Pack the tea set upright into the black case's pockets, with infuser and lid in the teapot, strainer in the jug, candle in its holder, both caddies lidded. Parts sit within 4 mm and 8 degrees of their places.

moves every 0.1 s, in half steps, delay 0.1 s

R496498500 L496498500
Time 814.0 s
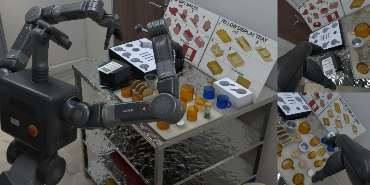C532 R529689607500600500556500583096t515488623i521606624m504606625r487607622l472604602e524688525 L471694669500600500444500417096t515512623i521394624m504394625r487393622l472396602e385667675

hold
Li501500500r500511501l500502501
Li502500500m501500500r500542494l502524507
Lm502500500r502564467l506554496
Li502500500r503552448l507562468
Lr502525453l504539454
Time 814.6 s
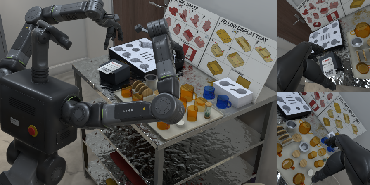C532 R529689607500600500556500583096t515488623i521606624m504606625r487607622l472604602e524688525 L471694669500600500444500417096t515512623i523395624m505394625r488448604l476435606e385667675

Lr501504475l502513465
Ll501500485
Lr500500498l501500497
R496490498 L496492498r500500498l501500498
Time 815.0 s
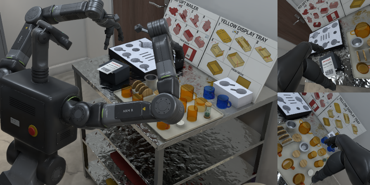C532 R529689607500600500556500583096t515488623i521606624m504606625r487607622l472604602e524688525 L471694669500600500444500417096t515512623i524395624m506394625r490460568l479462563e385667675

R496478496e506498508 L496478496l500500498e510504502
R494464496502500498500e508488510 L494462496502500498500e516500503
R494454496e504472508 L494452496l500500498e514490499
R494444496e501464512 L494446496e514482493
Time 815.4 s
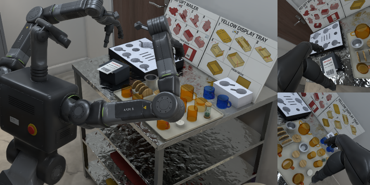C532 R529685607500600501556499583096t515488623i521606624m504606625r487607622l472604602e525686526 L470689669500600500444501417096t515512623i524395624m506394625r490460566l479461562e386667675

R496442498e501462516 L498446498e514480491
R498448502e500462512 L498450502e510476490
R498458502e498462504 L498458502e506474490
R498462500e498466502 L498462500e506474492
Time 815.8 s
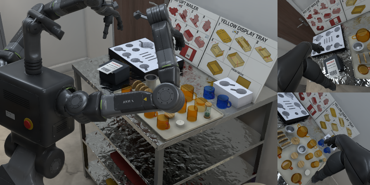C532 R529672606500600501556499583096t515488623i521606624m504606625r487607622l472604602e524676529 L470677668500600501444501417096t515512623i524395624m506394625r490460566l479461560e388661673

R498456500e498464504 L498456500e506472490
R498454502e498462506 L498456500e506472490
R496458502e498464504 L496460500e506476492
R496460502e498466504 L498462502e508476492
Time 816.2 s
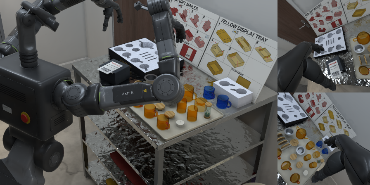C532 R529664607500600501556499583096t515488623i521606624m504606625r487607622l472604602e524668530 L470669668500600501444501417096t515512623i524395624m506394625r490460566l479461560e390656671

R498462502e500468504 L498462502e508478492
R498460502e500468506 L498462502e512480493
R498466500498500500500e500470504 L498466502500500500500e512484495
R498476500e500480504 L498478502e514494497
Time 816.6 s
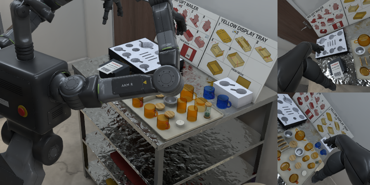C532 R529656607500600501556499583096t515488623i521606624m504606625r487607622l472604602e524661531 L471661669500600501444501417096t515512623i524395624m506394625r490460566l479461560e391651670

Re502494504 L498490502498500500500e514508497
R498498502 L498500500
L498498498500500500500
hold
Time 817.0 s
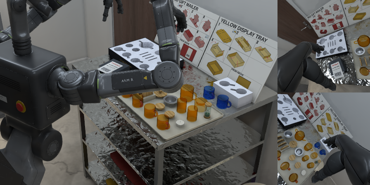C532 R529655607500600500556500583096t515488623i521606624m504606625r487607622l472604602e524661532 L471659669500600499444500417096t515512623i524395624m506394625r490460566l479461560e393653670

L494494498
hold
B501501495
B502502487
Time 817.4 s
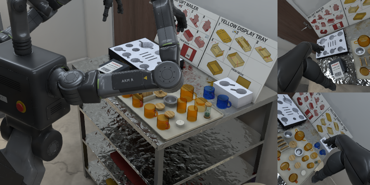C532 R529654607500600500556500583096t515488623i521606624m504606625r487607622l472604602e524661532 L471659669500600500444500417096t515512623i524395624m506394625r490460566l479461560e393653670

B503503478
B504504470
R496496498 B505506461
B506507453
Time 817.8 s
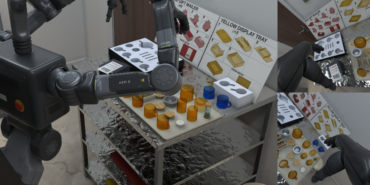C532 R532654599500600500562500578096t515488623i521606624m504606625r487607622l472604602e519661523 L478659665500600500438500421096t515512623i524395624m506394625r490460566l479461560e402653672

B508507446
B509508440
B509509434
B510510430
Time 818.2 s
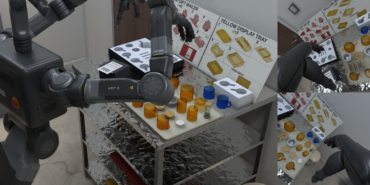C532 R534654583500600500573500568096t515488623i521606624m504606625r487607622l472604602e512661511 L490659656500600500427500431096t515512623i524395624m506394625r490460566l479461560e415653674

B511511425
B511511422
B511511420
B512511418
